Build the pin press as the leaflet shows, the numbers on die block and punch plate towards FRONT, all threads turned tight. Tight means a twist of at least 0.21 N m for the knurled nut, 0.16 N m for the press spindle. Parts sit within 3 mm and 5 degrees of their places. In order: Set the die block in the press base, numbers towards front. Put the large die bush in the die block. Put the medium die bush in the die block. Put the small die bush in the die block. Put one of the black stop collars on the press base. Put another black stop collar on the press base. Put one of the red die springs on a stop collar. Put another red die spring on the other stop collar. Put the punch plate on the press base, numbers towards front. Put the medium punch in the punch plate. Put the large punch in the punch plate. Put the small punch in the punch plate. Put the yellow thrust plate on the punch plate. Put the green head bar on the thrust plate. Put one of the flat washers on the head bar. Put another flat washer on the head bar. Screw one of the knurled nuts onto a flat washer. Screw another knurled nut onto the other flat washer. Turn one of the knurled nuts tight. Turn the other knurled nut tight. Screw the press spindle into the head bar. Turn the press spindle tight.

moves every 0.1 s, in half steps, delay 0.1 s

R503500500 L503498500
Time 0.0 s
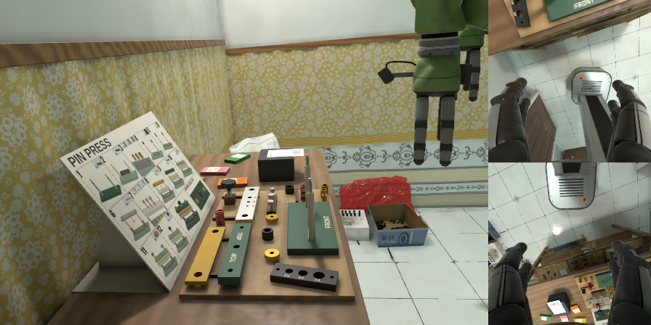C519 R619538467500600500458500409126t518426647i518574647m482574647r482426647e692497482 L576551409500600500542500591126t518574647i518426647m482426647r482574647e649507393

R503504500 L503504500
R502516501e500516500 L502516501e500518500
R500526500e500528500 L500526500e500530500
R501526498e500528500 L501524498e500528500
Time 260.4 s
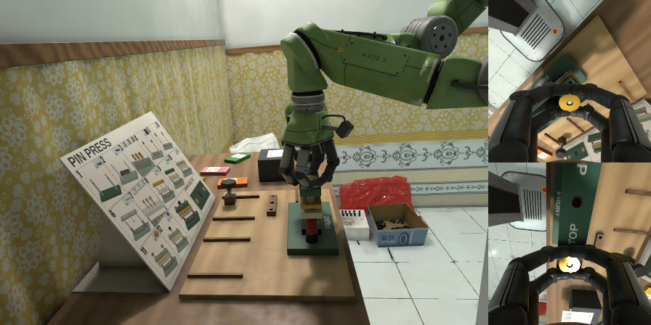C519 R530570459500600500400500506000t519495629i518504629m482506629r482496629e604508478 L524570419499600500419499441000t518504629i518495629m482496629r482506629e591520382

R502500497499566502500 L502500501500566500500t500487490i500523484m500521484r500476483
R502500497499566502500t500515490i500479484m500476483r500520484 L500500500500566500500
R502500497500548500500 L500500500500550500500
R502502497500522500500 L500500500500526500500t499486489i500524482m500521482r500474481
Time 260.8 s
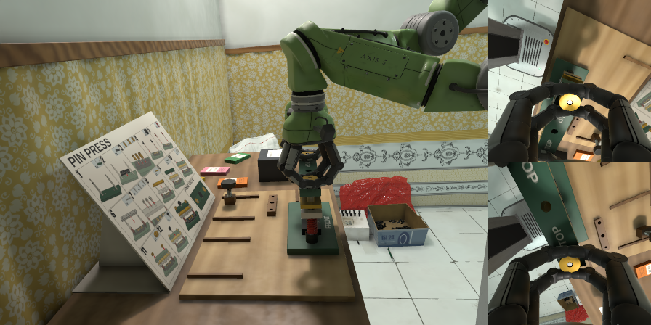C519 R530569459500600500414500550000t519494630i518503630m482507630r482497629e604506478 L524570419499600500401499483000t519503630i518494630m482497630r482507630e591522382

Rt500516489i500479482m500475482r500520483 Li500525482m500521482
Re502544501 Le487540507
Le487540507
Rm500474481r500520482 Lm500521481e487540507
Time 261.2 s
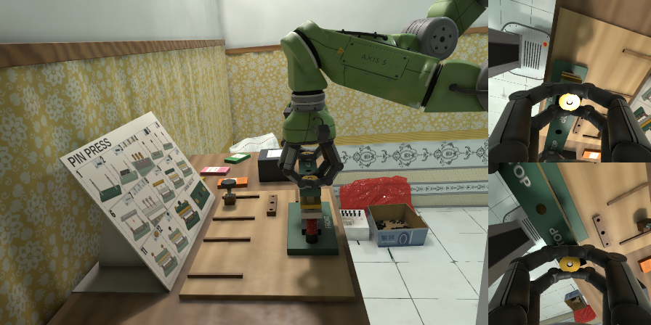C519 R530569458500600500416500554000t519495630i518503630m482507630r482498630e604509478 L524570419499600500401499489000t519502630i518493630m482498630r482507631e591522382

hold
hold
R502502497500508500500 L503502500498506499500
R502502497500530500500 L503502500498528499500
R502502497500552500500 L500502500501554498500
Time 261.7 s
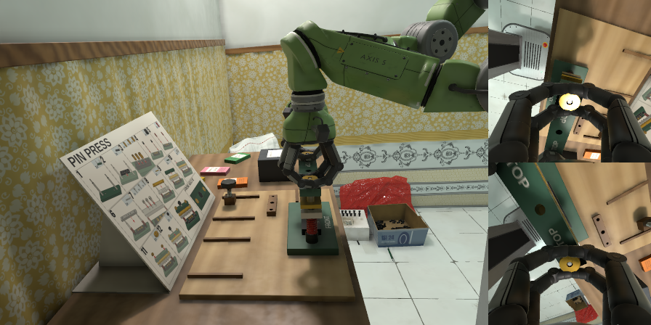C519 R530569458500600500419500558000t519494630i518502630m482507630r482498630e604511478 L524570419499600499400499492000t519502630i518493630m482498630r482507631e591522382

R502502497500564500500t499516488 L502502501501566498500
R502502497500564500500 L503502500500564500500t499499498i500510497m500504497r500491496
R502502497500542500500m500474481r500519482 L502500501500542500500t499498498i500510496m500505496r500490496
Rr500519482 Lt500500499i500507498m500502498r500493498
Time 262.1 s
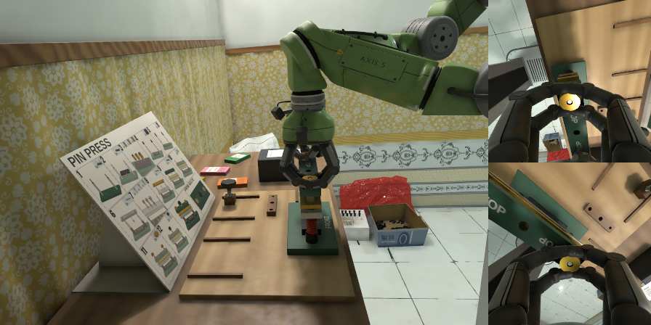C519 R530569458500600500449500586000t518494630i518502630m482508631r482499630e604509478 L524570419500600500406500534000t519501630i518493631m482499631r482507631e590524382

Rt500517488 Lt499503500i500503500m500497500r500496500
hold
Ri500480481m500472480 L501502498500506500500
L501502498498530499500
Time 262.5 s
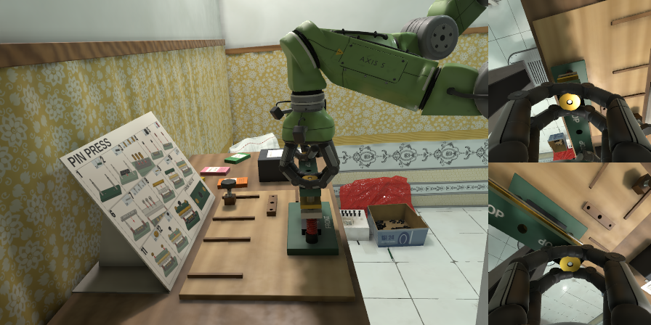C519 R530569458500600500450500587000t518494630i518501630m482509631r482500630e604508478 L524569419500600500407500537000t519501631i518493631m482499631r482508631e590524382

L503502500497554500500
L502502501500566500500t499502500i500505500m500498499r500495499
L502502501500564500500t499487488i500529480m500520480r500470479
L502502501500542500500t499504500i500505500m500496500r500495499
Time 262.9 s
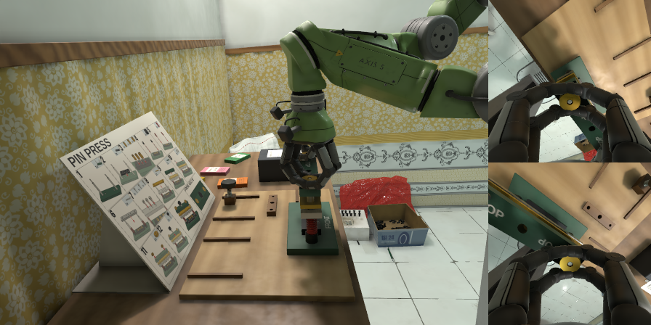C519 R530569458500600500451500587000t518494630i518501631m482509631r482500630e604508478 L524570419500600500427500568000t519500631i518491631m482500631r482509631e590525383

hold
hold
R501502498500504500500
L502500501500506500500t499500498i500508497m500501497r500492497
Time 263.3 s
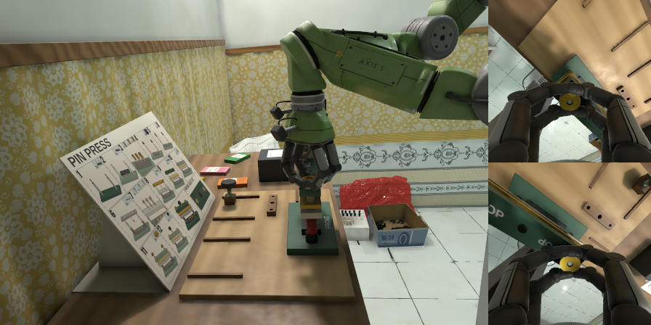C519 R530569458500600500451500587000t518494630i518501631m482508631r482500630e604508478 L524570419500600500435500576000t519501631i518493631m482499631r482508631e590526383

L502500501500530500500t499499498i500509497m500502497r500491497
L502500501500554500500
L502500501498564499500
L502500501498562499500t499486487i500529480m500522480r500470479
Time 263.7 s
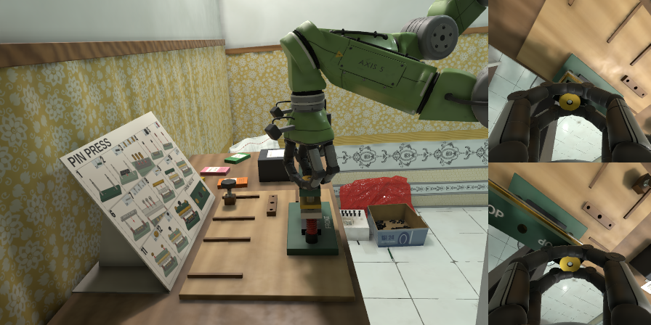C519 R530569458500600500451500587000t518494630i518501631m482508631r482500630e604508478 L524570419500600500457500590000t519500631i518492631m482500631r482508631e590526383

L502500501500542500500
Lt499504500i500505500m500497500r500497500
hold
hold
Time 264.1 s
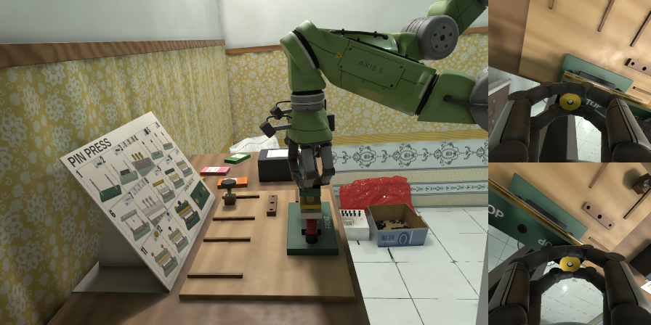C519 R530569458500600500451500587000t518494630i518501631m482508631r482500630e604508478 L524569419500600500479500598000t520502631i518492631m482499632r482507632e589527383

L502502501i500504499
Lt499505499i500501499m500494499r500500499
Lt499510500i500495500m500489500r500506500
Lt499514501i500492499m500486500r500509499
Lt499513502i500492500m500487501r500510500
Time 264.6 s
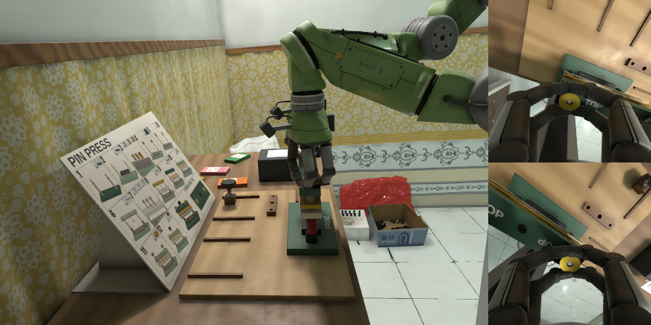C519 R530569458500600500451500587000t518494630i518501630m482508631r482500630e604508478 L524570419500600500479500598000t519506630i518491631m482495630r482508631e589527383

Lt500509501i500493500m500488501r500508500
Lt500506500i500495500m500494500r500503500
Li500499500m500499500
Lt500503500
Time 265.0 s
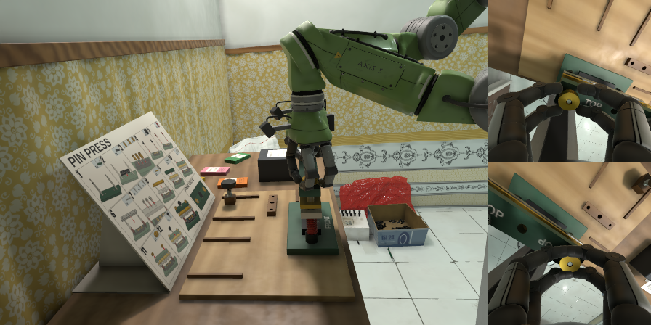C519 R530569458500600500451500587000t518494630i518501630m482508631r482500630e604508478 L524570419500600500479500598020t518518631i518482631m482481631r482518631e589527383

Lt500501500m500502500
Li500501500
Lt500499500r500499500
Lt500496499i500504498m500504498r500496498
Lt500494498i500507497m500507497r500493497
Lt500494498i500507497r500493497
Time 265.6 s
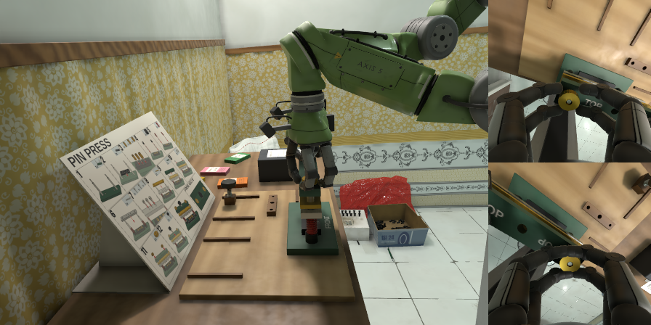C519 R530569458500600500451500587000t518494630i518501630m482508631r482500630e604508478 L524570419500600500479500598020t518519630i518483630m482484630r482516630e589527383

Lt500500501i500497501m500497501r500503501
Li500495502
L500498500500474500500r500506503
L501498498500426500500
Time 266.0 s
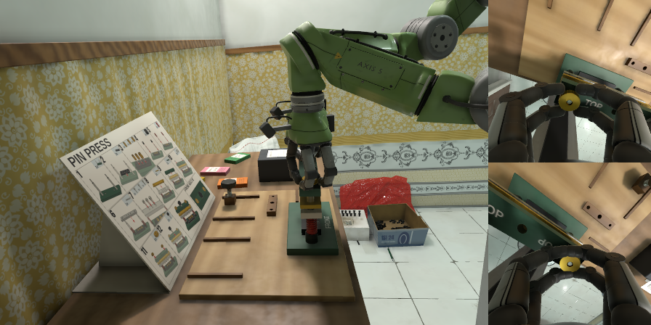C519 R530569458500600500451500587000t518494630i518501631m482508631r482500630e604508478 L524570419500600500479500598015t518516630i518485630m482485629r482515629e589528383

L501500498500394500500i500500501m500499501r500501501
L501500498499384502500
L501500498499382502500i500501500
L503500500500382500500
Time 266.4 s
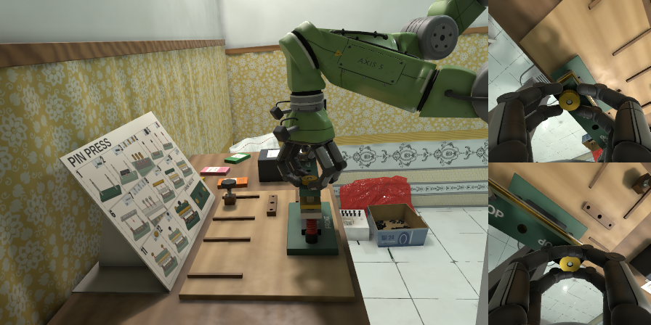C519 R530569458500600500451500587000t518494630i518501631m482508631r482500630e604508478 L524570419500600500422500562018t518517631i518483631m482483631r482517631e590524383

L503500500502382501500
L500500500500382500500
L500500500500382500500t500495500i500505500m500505500r500495500
L501500498500384500500
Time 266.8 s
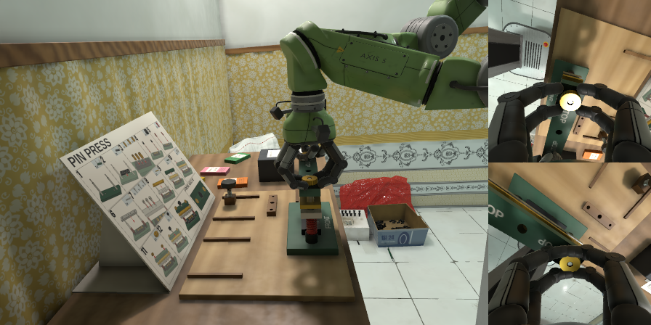C519 R530569458500600500451500587000t518494630i518501631m482508631r482500631e604508478 L524570419500600500403500478018t518517631i518483631m482483631r482517631e591520382

L501500498500410500500i500505500m500505500r500495500
L501500498500456500500t500501500i500501500m500501500r500499500
Lt500497497i500507496m500507496r500493496
Lt500491494i500514491m500514491r500486491
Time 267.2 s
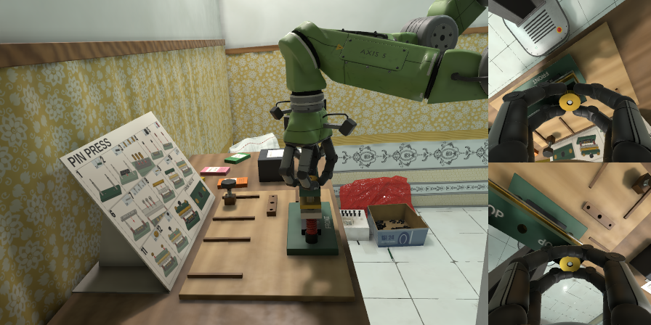C519 R530569458500600500451500587000t518494630i518501631m482508631r482500631e604508478 L524570419500600500435500424009t518513631i518488631m482488631r482512631e591517382

L500498500t500490494i500515490m500515490r500485490
L500498500499514502500t500487493i500519487m500520487r500479486
L501496498500538503500t500488493i500519487m500519488r500480486
L501496498502556501500t500492496i500514492m500513493r500486492
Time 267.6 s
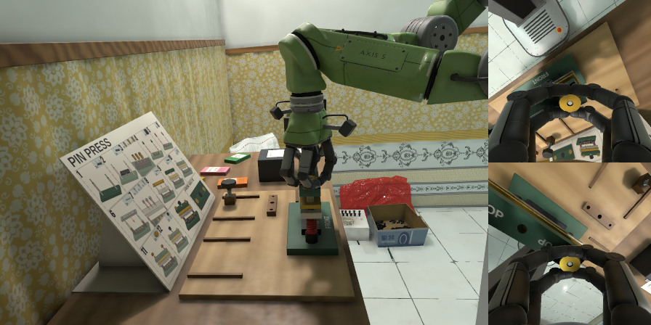C519 R530569458500600500451500587000t518494630i518501631m482508631r482500631e604508478 L524570419500600499432500427000t519507627i518495627m482495626r482506627e591517382

L501496498500562500500t500492496i500516491m500514492r500483491
L501498498500562500500t500490494i500519489m500516489r500480488
L501498498500564500500t499489492i500522486m500518486r500477485
L500498497500564500500t499488491i500524484m500519485r500476484
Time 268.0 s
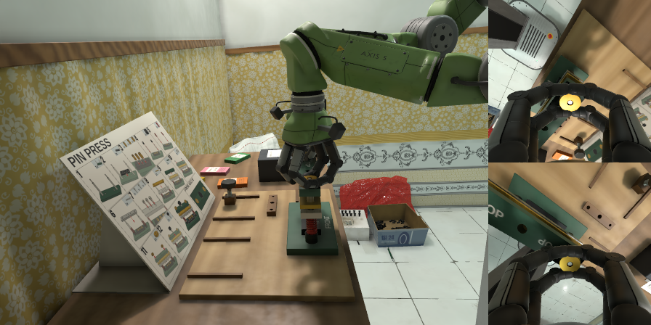C519 R530569458500600500451500587000t518494630i518501631m482508631r482500631e604508478 L524570419500600500408500461000t519503628i518493628m482497628r482508629e591519382

L500500500500564500500m500519484r500476483
L500500500500550500500t500488490i500525483m500520484r500474483
Lt500490492i500522486m500516487r500477486
Lt499488488i500527481m500520482r500472481
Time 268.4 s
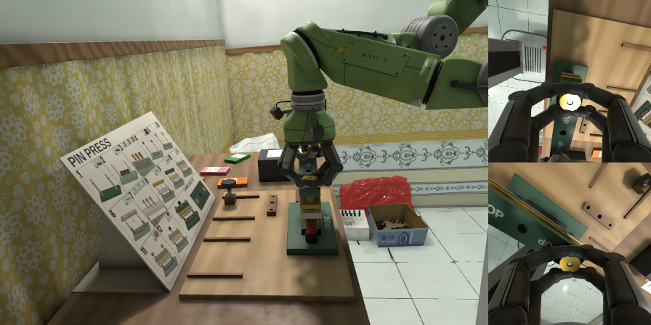C519 R530569458500600500451500587000t518494630i518501631m482508631r482500631e604508478 L524570419499600500400499503000t519501630i518493630m482499630r482508630e591521382

L501502498498504499500
Lt499488488
hold
Rt500509494i500492492m500484491r500506492 Lt499491490i500524483m500516484r500475483
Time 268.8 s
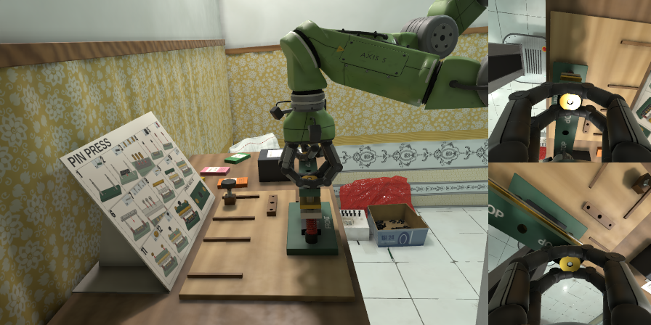C519 R530569458500600500451500587000t518494630i518501631m482508631r482500631e604508478 L524569419500600500400500505000t519500630i518493631m482500631r482509631e591521382

Rt500499500i500504500m500499500r500495500 Lt499501495i500511492m500503492r500487492
Rt500496500i500507500m500502500r500492500 Lt499513499i500495498m500488498r500503498
Rt500496500i500508500m500504500r500491500 Lt499516501i500489500m500482500r500509500
Rt500496501i500509501m500504501r500491501 Lt500517503
Rt500493501i500514502m500507501r500486502 Lt500515504i500491502m500480504r500507502
Rt500488501i500521503m500510500r500479503 Lt500508501i500495501m500487502
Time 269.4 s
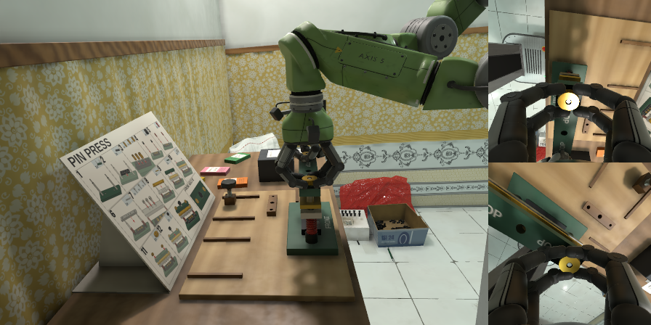C519 R530570458500600500451500587000t519489630i518502628m482511630r482498627e604508478 L524570419500600499400500505013t519514630i518485630m482489629r482515630e590521382

Rt500487501i500523504m500511501r500476504 Li500499501m500496501
Rt500489501i500525504m500510500r500474504 Lm500501500
Rt500498500i500513502m500503500r500486502 Li500501500m500503500
Rt500505500i500499500m500497500r500501500 Lm500503500
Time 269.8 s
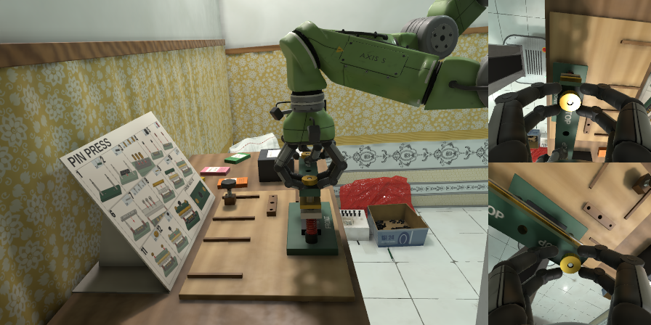C519 R530570458500600500451500587029t519476631i518522631m482522631r482478630e604508478 L524570419500600499400500506024t519521631i518481631m482479631r482518630e590521382

Ri500493500m500495500r500507500 Lt499499500
Rt500505500i500493500r500508500 Lt500497499i500503499m500502499r500498499
R503500500r500505500 Lt500495498i500506497m500505497r500494497
Ri500498500 Lt500495498i500507497m500505497
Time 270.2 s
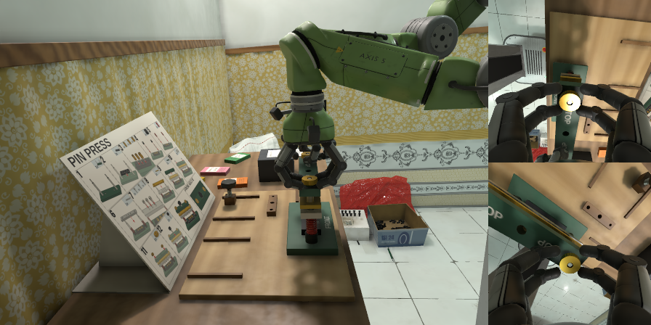C519 R530570458500600500452500588023t519481631i518520631m482519630r482479631e604508478 L524570419500600499400500506022t518520631i518482631m482482630r482517630e590521382

Li500504498
Rt500499499i500496498m500496499r500504498 Lt500501501i500496502m500496502r500505502
Rt500502498i500492497m500492497r500508497 Lt500502502r500506503
Rt500499500i500501500m500501500r500499500
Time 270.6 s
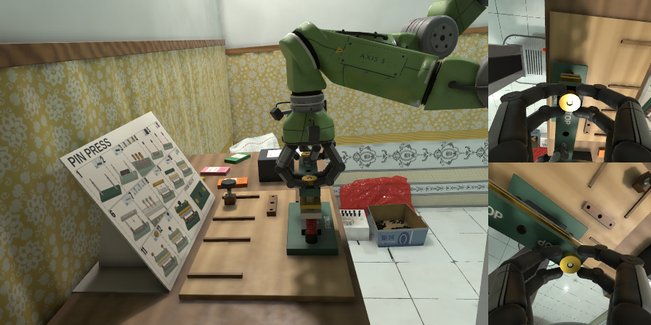C519 R530570458500600500452500588020t519482631i518518631m482518630r482482630e604508478 L524570419500600499400500506013t518516629i518487628m482486628r482513628e590521382

R502502501t500500501i500503501m500503501r500497501 Lr500502501
Rt500499501
hold
Li500499500
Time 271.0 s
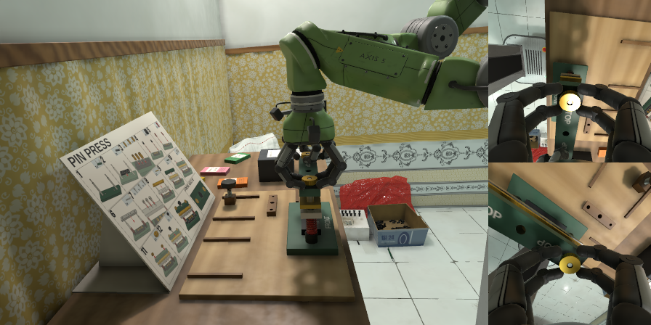C519 R530570458500600500452500588020t519482630i518518630m482518630r482482630e604508478 L524570419500600499400500506019t518518631i518483630m482482630r482518630e590521382

hold
L502498501
Rt500499501 L500486500
R503498500 L498470496
R502484501m500501501 L484462478
R500466500500496500500 L468460460
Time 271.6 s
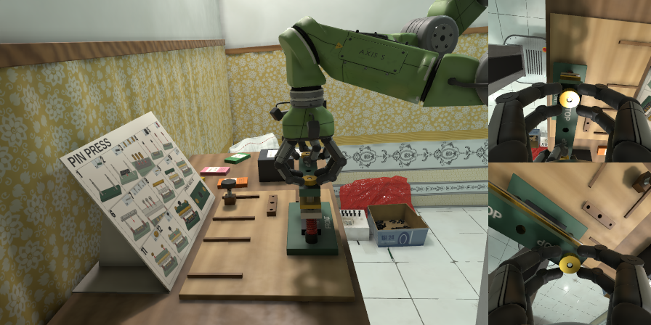C519 R530570458500600500452500588020t519482630i518518630m482518630r482482630e604508478 L524567418500600499400500506020t518518631i518482630m482482630r482518630e590519382

R492456504500482500500 L453468443
R484458508500464500500t500497500i500503501m500503500r500497501 L444478432
R472476514500440500500t500492500i500508500m500508499r500492500 L439484428
R464498517501422498500t500490501i500510500m500510499r500490500 L438486427
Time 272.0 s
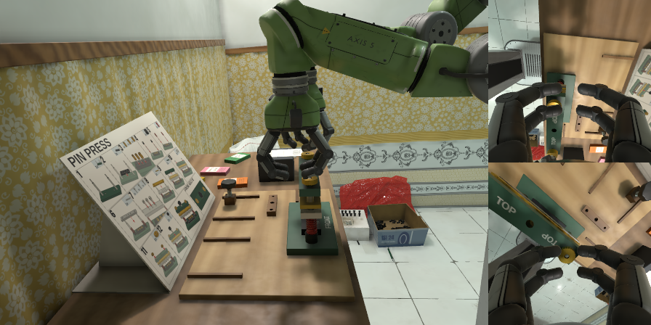C519 R528562459500600500440500580022t519481631i518519630m482519631r482481630e602506478 L514560407500600500400500506020t518518631i518482630m482482630r482518630e585517384

R460512519501416498500m500508500r500492500 L438488427
R460516519500412500500t500496500 L438488427
R460516519499412502500i500502500 L441490429
R460516519500410503500t500500499 L446490433
